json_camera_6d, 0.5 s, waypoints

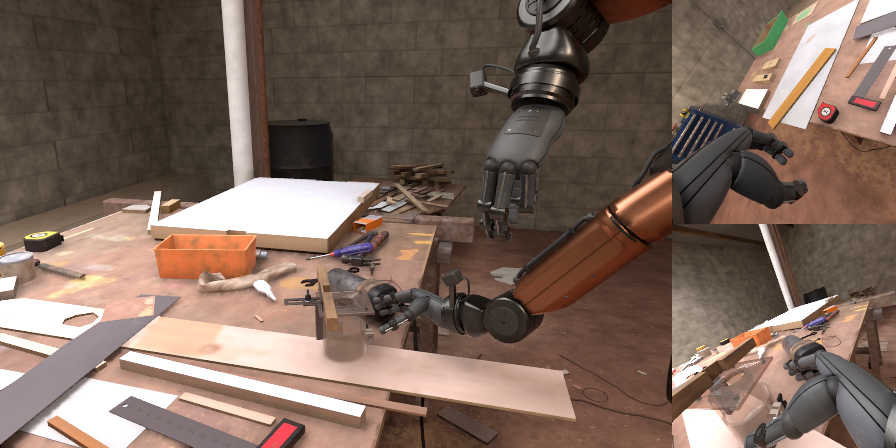R 78 154 823, -94 34 10, 0 -29 96, 81, tips 12 -10 103, 18 88 105, 4 89 105, -11 90 102. L 174 -3 495, 9 92 39, 59 -36 72, 30, tips 13 -18 104, 20 -61 105, 6 -61 105, -9 -34 55. Camera 1175, -1 -96 -28
{"right": {"position": [0.078, 0.154, 0.823], "rotation": [-0.350, -0.895, -0.276, -0.003, -0.294, 0.956], "gripper": 0.081, "thumb": [0.012, -0.010, 0.103], "index": [0.018, 0.088, 0.105], "middle": [0.004, 0.089, 0.105], "ring": [-0.011, 0.090, 0.102]}, "left": {"position": [0.174, -0.003, 0.495], "rotation": [-0.800, -0.168, 0.575, 0.593, -0.364, 0.718], "gripper": 0.030, "thumb": [0.013, -0.018, 0.104], "index": [0.020, -0.061, 0.105], "middle": [0.006, -0.061, 0.105], "ring": [-0.009, -0.034, 0.055]}}

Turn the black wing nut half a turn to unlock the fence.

{"right": {"position": [0.127, 0.087, 0.792], "rotation": [-0.350, -0.896, -0.273, 0.006, -0.294, 0.956], "gripper": 0.080, "thumb": [0.012, -0.010, 0.103], "index": [0.018, 0.090, 0.104], "middle": [0.004, 0.089, 0.105], "ring": [-0.011, 0.090, 0.102]}, "left": {"position": [0.174, -0.003, 0.495], "rotation": [-0.800, -0.168, 0.575, 0.593, -0.364, 0.718], "gripper": 0.031, "thumb": [0.013, -0.018, 0.104], "index": [0.020, -0.061, 0.105], "middle": [0.005, -0.061, 0.105], "ring": [-0.009, -0.034, 0.056]}}
